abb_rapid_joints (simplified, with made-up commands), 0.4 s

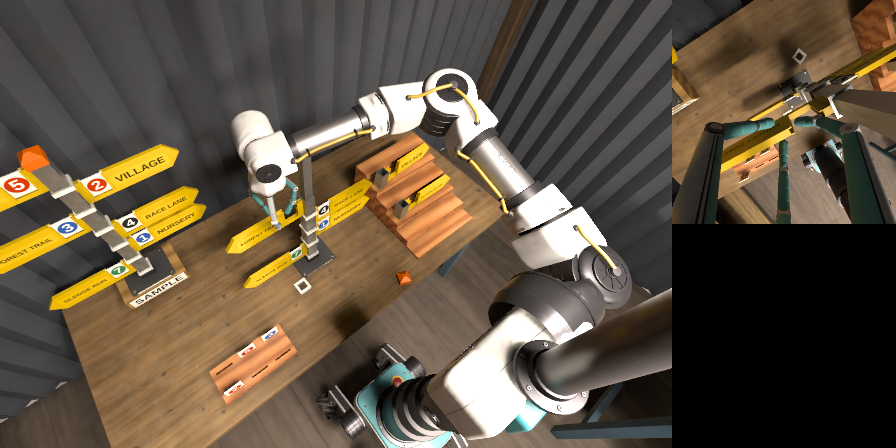R joints 108 8 -104 87 106 -83 -135, 586 75 337, -1 -6 -100, -86 -52 4, 35, tips 0 -23 199, 22 12 199, -21 11 199. Torso joints 354. Base. Camera 102 274 1104, 41 -34 -84, -60 -80 3
MoveAbsJ [108.1,7.9,-103.6,87.2,106.1,-83.3,-135.2], v10, fine, tool0;
g_MoveTo 34.9;
Set_thumb [0.0,-23.2,199.3];
Set_index [21.7,12.3,199.4];
Set_middle [-20.5,11.1,199.2];
Set_torso [354.0];
Set_base [0.0,0.0,0.0];

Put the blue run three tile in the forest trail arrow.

MoveAbsJ [109.5,7.9,-102.4,86.8,107.3,-84.9,-135.2], v40, fine, tool0;
g_MoveTo 34.3;
Set_thumb [0.0,-23.3,199.3];
Set_index [20.6,11.7,199.4];
Set_middle [-21.3,11.6,199.2];
Set_base [0.0,-0.1,0.0];
